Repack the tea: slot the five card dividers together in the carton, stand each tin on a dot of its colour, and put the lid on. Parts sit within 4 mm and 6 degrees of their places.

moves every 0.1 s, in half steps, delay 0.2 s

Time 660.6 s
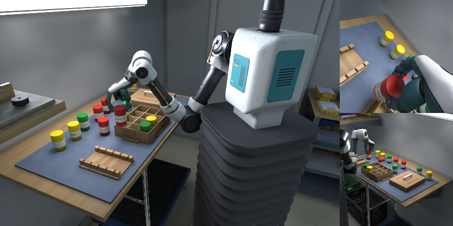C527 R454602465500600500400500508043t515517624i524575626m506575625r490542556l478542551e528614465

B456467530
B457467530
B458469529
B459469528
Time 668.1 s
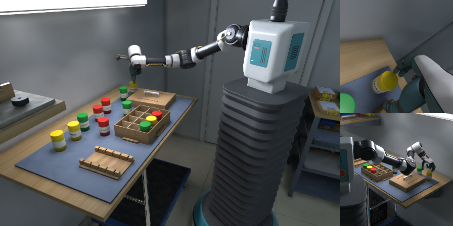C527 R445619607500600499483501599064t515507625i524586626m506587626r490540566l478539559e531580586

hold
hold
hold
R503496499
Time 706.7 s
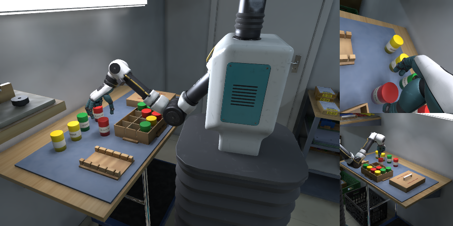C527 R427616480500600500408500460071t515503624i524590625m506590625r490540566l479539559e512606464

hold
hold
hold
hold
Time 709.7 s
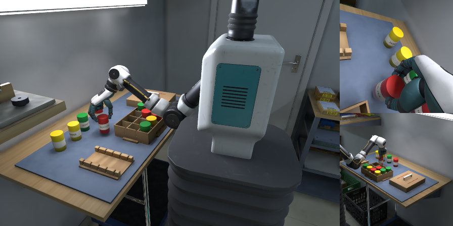C527 R427621482500600500407500464043t515516624i524574625m506574625r491540561l479540555e512607462

R563448496500500500500
R581478499
R586500499r500501499l500501499
R575506498
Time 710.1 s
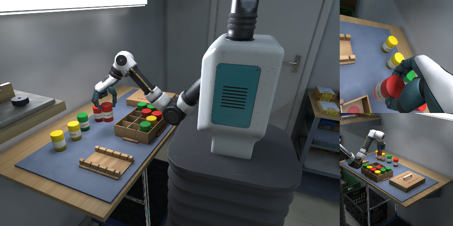C527 R435606482499600500407499464043t515516624i524574625m506574625r490541558l479540552e514606467

R548504498
R521502497r500501499l500501499
R505498496
hold
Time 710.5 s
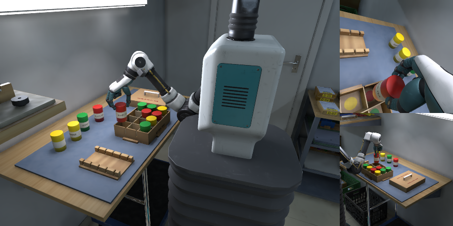C527 R450607482499600500407499464043t515516624i524574625m506574625r490541557l478541552e528611475

hold
R499512497
R499526497
R500536496
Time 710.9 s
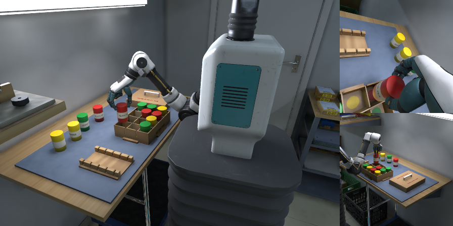C527 R450608482500600500407500464043t515516624i524574625m506574625r490542556l478542551e529611475

R502540496502500501500
R502548496
R502556496
R502550496
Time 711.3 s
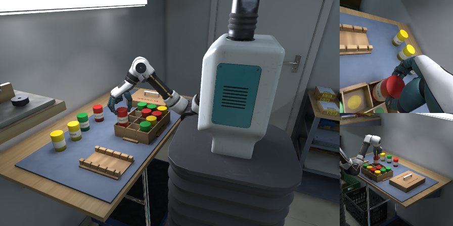C527 R450615482500600500407500464043t515516624i524574625m506574625r490542556l478542551e532613472

R501538498
R501520498
hold
hold
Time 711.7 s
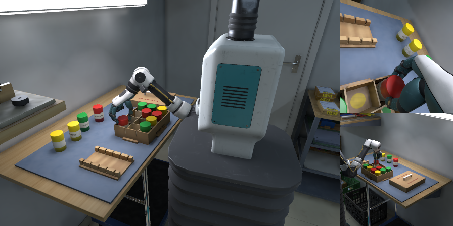C527 R450625482500600500407500464043t515516624i524574625m506574625r490542556l478542551e537616469

R499500497t501514498i499493499m500494498r500501500
R499502497t500505500i500498500m500498500
Rt500499500i500501500m500501500r500499500
R501500498t500497500i500503500m500503500r500499500
R501498498t500495500i500505500m500505500
R501490498t500490500i500512500m500512500r500499504l500499504
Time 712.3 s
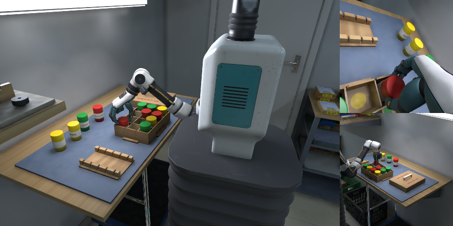C527 R450626482499600501407499464045t515515624i524575625m506575625r490542556l478542551e537616468

R499472497t500494500i500510500m500510500l500499503
R496452498i500506500m500506500r500499507l501498506
R482440500500506500500l500500503
R464442504500512500500r500499503l500500503
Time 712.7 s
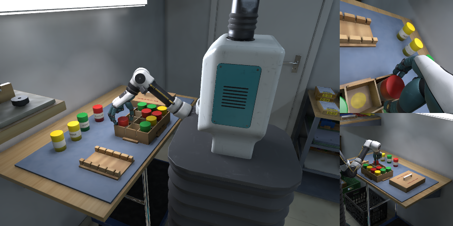C527 R450624482500600500407500464064t514507624i524585625m506585625r490541559l478541553e536615469

R435466509500518500500r500500502l500500502
R411492516501524498500r500500502
R400508516501528498500r500500502l501499502
R397510517502530501500
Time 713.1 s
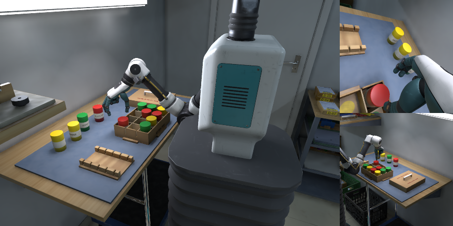C527 R443615484499600500404499471065t514507624i524586625m506586625r490540564l478540557e525612468

R399510518502530501500
R401510519502530501500
R401508519502532501500
R403508518501530503500
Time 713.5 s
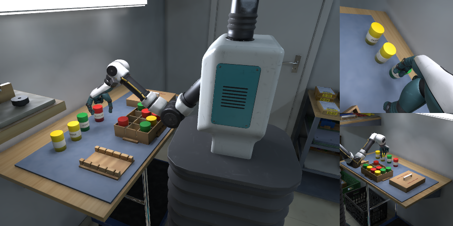C527 R423617488501600500400501490065t515507624i524586625m506586625r491540566l479539559e508605460

R417506514501524503500
R436506510504520502500
R466502505
R488500501
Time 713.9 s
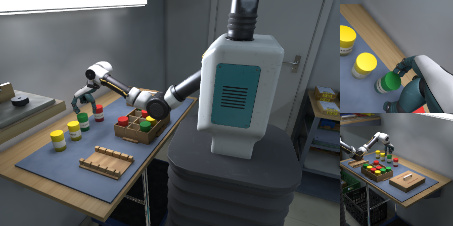C527 R403619492501600499401501510065t515507624i524586625m506586625r491540566l479539559e495594458

hold
hold
hold
hold
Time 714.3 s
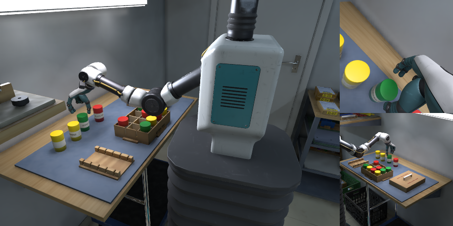C527 R398620493500600500401500515065t515507624i524586625m506586625r491540566l479539559e492590457

R502512496t500505500i500495500m500495500
R502526496
R502532496t500505500i500495500m500495500
R502526496499500502500t500505500i500495500m500495500
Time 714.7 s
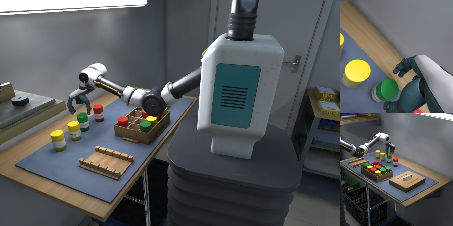C527 R399622493500600501401500515060t515509624i524584625m506584625r491540566l479539559e492591457

R501514498i500495500m500495500
R503504499t500504500i500495500m500495500
R501496498500500500500t500504500i500495500m500495500
Rt500504500i500495500m500495500
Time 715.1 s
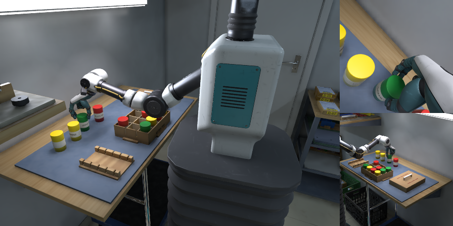C527 R398627493500600500401500515049t515514624i524578625m506578625r491540566l479539559e493592457

Rt500502500i500499500m500499500
Rt501509499i499497499m500497499r500501499l500500499
Rt501517498i499494499m500494498r500500497l500500497
Rt501518497i499492499m500492498
Rt501519497i499490499m500491498r500500497
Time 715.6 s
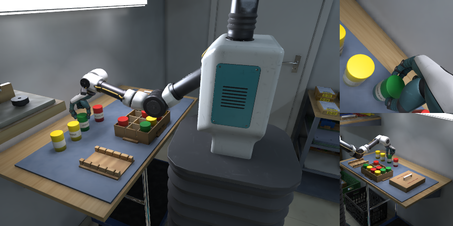C527 R398627493500600500401500515045t515515624i524575625m506575625r491540565l479539559e493592457

Rr500500497l501501498
Ri499490498m500490497l501501498
R504496497r499500497l501501498
Rr499500497l500500498
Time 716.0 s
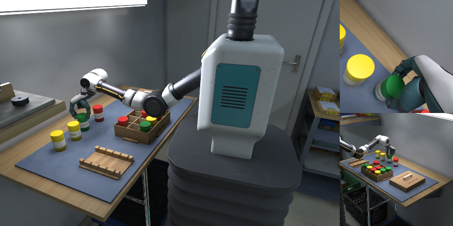C527 R398627493500600500401500515044t515516624i524575626m506575625r491540561l479540555e493592457

hold
Rm500491498r500501498l500500498
hold
hold
R506472496r500501499l500501499
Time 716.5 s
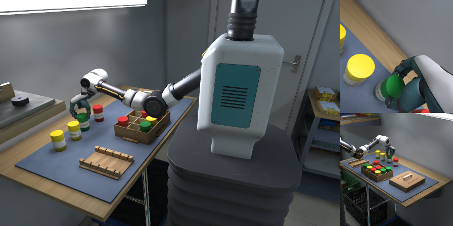C527 R399627493500600500401500515043t515516625i524575625m506575625r490540558l479540553e493592457

R517450497
R547440501
R577446503r500501499l500501499
R595446503
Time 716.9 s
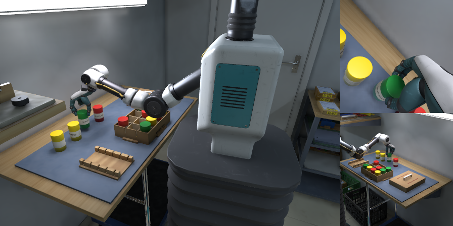C527 R401621493500600500401500515043t515516625i524575625m506575625r490541557l478541551e494593457

R599444503
R599446503
R599448503
R599448503
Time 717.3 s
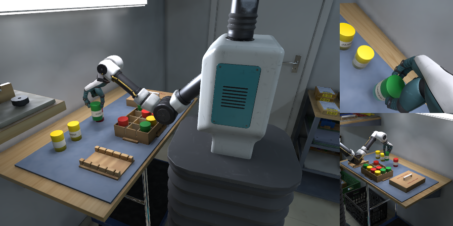C527 R419611494499600500401499515043t515516625i524575625m506575625r490542556l478542551e503601459

R601450504
R601464504
R603482505
R590500503
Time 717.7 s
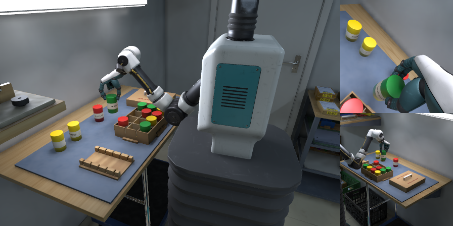C527 R439601495499600500401499515043t515516625i524575625m506575625r490542556l478542551e514607467

R571508502
R538508499
R513502496
hold
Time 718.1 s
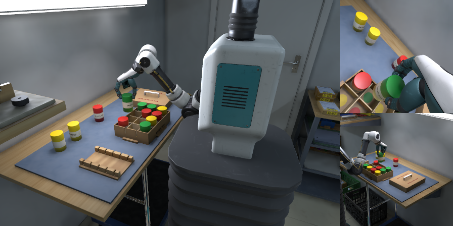C527 R456602496500600500401499515043t515516625i524575625m506575625r490542556l478542551e533610479

hold
hold
R500496500500502500500
R501500498
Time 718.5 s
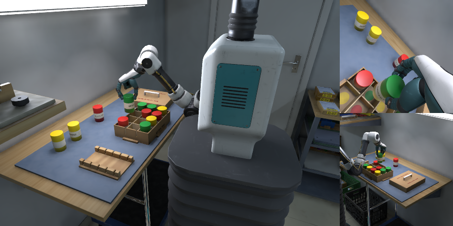C527 R456602496500600500401500515043t515516625i524575625m506575625r490542556l478542551e535610481

R501516498
R500534496501500498500
R499542497
R499540497
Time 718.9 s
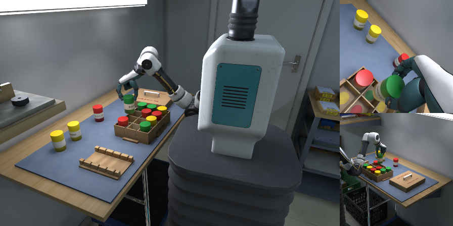C527 R457605496500600500401500516043t515516625i524575625m506575625r490542556l478542551e536610480

R501540498
R502542496502500501500
R500548496
R500554496
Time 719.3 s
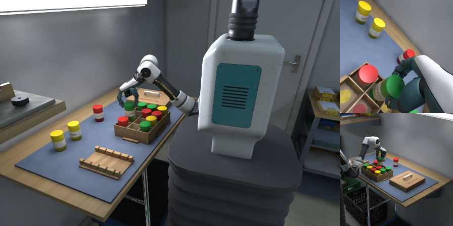C527 R456614496501600500401500516043t515516625i524575625m506575625r490542556l478542551e540613477

R499550497
R501538498
R501520498
hold
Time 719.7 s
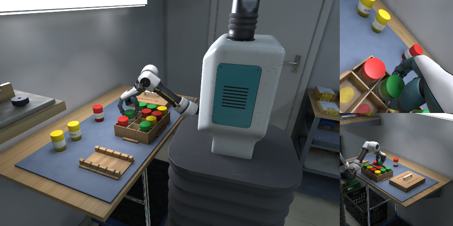C527 R456624496500600501401500516043t515516625i524575625m506575625r490542556l478542551e545616472

hold
R499500497t500514498i500493499m500493498r500501500
R499502497t500505500i500498500m500498500
Rt500499500i500501500m500501500r500499500
R501500498t500497500i499503500m500503500r500499500
R501498498t500495500i500505500m500505500
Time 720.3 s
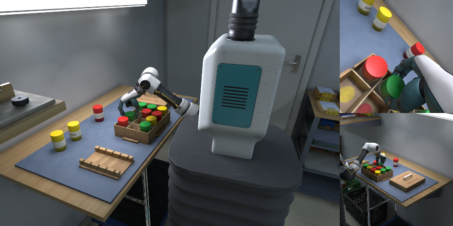C527 R456626496500600501401500516045t515515625i524575625m506575626r490543556l478542551e546616471

R499490497t501490500i500512500m500512500r500499504l500498504
R499468497t500493500i500509500m500510500l500499503
R494446499500498500500t500497500m500506500r500499507l501498506
R470436511500494500500
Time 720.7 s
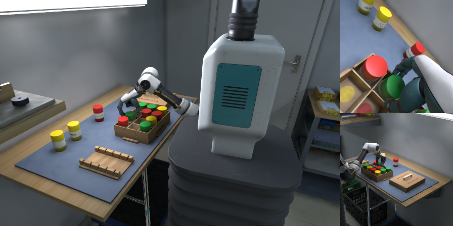C527 R456625496500600501401500516061t515508625i524584626m506584626r491541558l478541553e546616471

R441444524500490500500r500500504l500500503
R413466534500486500500l500500502
R400492539500484500500r499500502l500500502
R396510541500484500500
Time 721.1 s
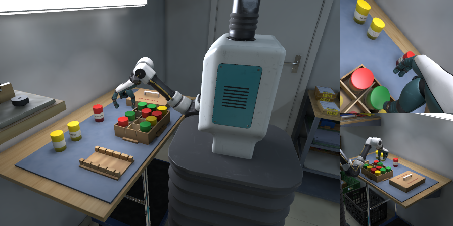C527 R449614500500600501401500511065t515507625i524586625m506587626r491540564l478540557e536612476

R397514544499484502500
R400514541501484503500r500500501
R403514541501484503500
R416512533501486503500
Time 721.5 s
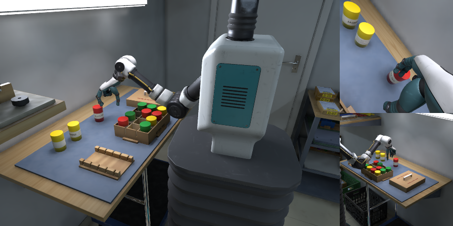C527 R427617509501600499400501499065t515507625i524587625m506587626r490540566l478540559e516603477

R433510526502488501500
R461506514
R487500504
R501498498501500503500
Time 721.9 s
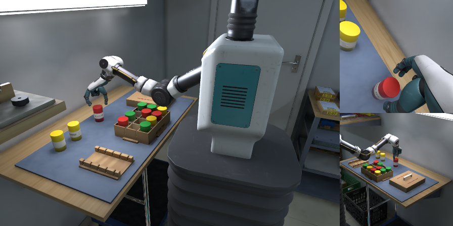C527 R411620516501600499401501489065t515507625i524587625m506587626r490540566l478540559e501589478

hold
hold
R501506498t500504500i500495500m500495500
R501514498
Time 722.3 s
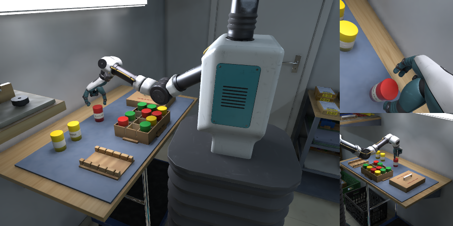C527 R411620516500600500401500489065t515507625i524587625m506587626r490540566l478540559e499588478

R502520496i500495500m500495500
R502520496t500503500i500495500m500495500
R502518496t500503500i500495500m500495500
R502516496t500503500i500495500m500494500
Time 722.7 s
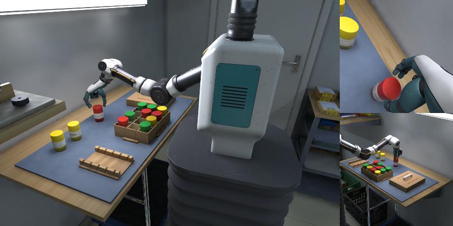C527 R410623516500600500401500489056t515510625i524581625m506582626r490540566l478540559e499588478

R501510498t500504500i500495500m500494500
Rt500504500i500495500m500494500
Rt500499500i500495500m500494500
Rt500503500i500499500m500498499
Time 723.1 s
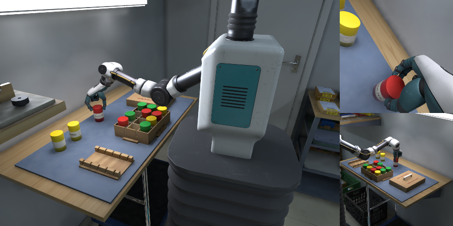C527 R410627516500600500401500489047t515513625i524575626m506575626r490540566l478540559e500589477

R504496497t501511498i500497499m500496498r500500498l501500499
Rt501519497i499495498m500494497r500500497l501500497
Rt501519497i499492499m500492498
Rt501518497i499490498m500490497r500500497
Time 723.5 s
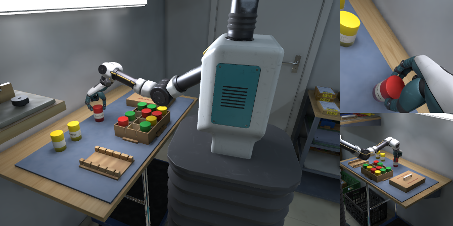C527 R410627516500600500401500489044t515514624i524574625m506574625r490540565l479540559e500589477

Rr500500497l500500498
R505484496l500500498
R510462494502498501500r500500497l500501498
R523440489502494501500
R544426480500490500500r500501497l500501498
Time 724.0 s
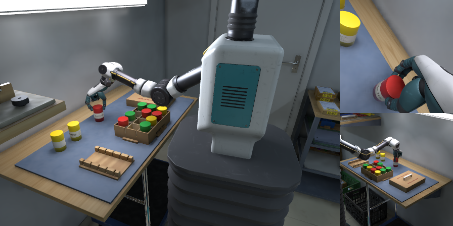C527 R411626516500600500401500489043t515515624i524573625m506573625r490540561l479540555e500589477

R560418470500486500500
R570418468500484500500
R576428465498482499500r500501498l500501498
R584440462498482499500
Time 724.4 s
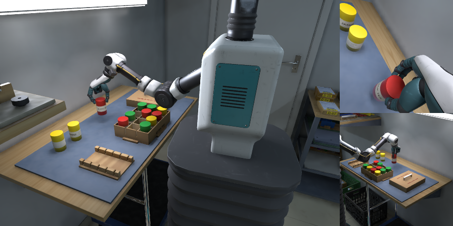C527 R418613513499600501401499483043t515515624i524573625m506573625r490541558l478541553e505593480

R592460457498482499500
R597478455498482499500r500501499
R601490455499482497500
R601494455499484497500
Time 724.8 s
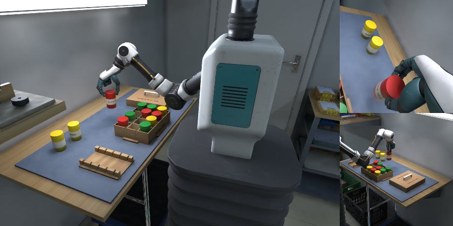C527 R434602506499600501404499471043t515515624i524573625m506573625r490542556l478542551e517597486

R600496454498484499500
R597498455498484499500
R586500459498484499500
R569504466498488499500
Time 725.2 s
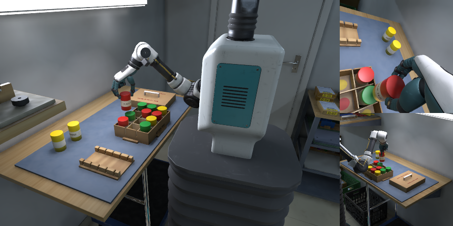C527 R454601497499600501408500461043t515515624i524573625m506573625r490542556l478542551e539599497

R548506473498492499500
R523502485
R504498493498498499500
hold
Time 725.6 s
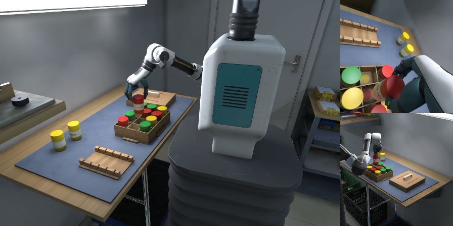C527 R469602490499600501412500453043t515515624i524573625m506573625r490542556l478542551e563583511

R496498498498500499500
hold
hold
hold
